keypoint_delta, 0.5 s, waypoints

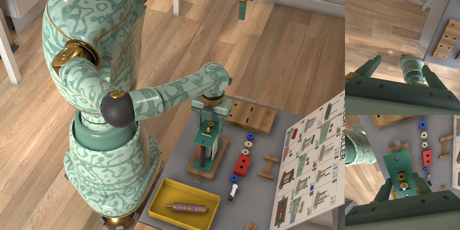R 98 1120 927, 0 100 -2, 93 0 -38, 58. L 248 1010 1391, 0 100 0, -37 0 -93, 110. Base. Camera 1280, -1 75 66, 100 2 0

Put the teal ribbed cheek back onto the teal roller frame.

R499514500486499505513499494 L500500500 B500500500
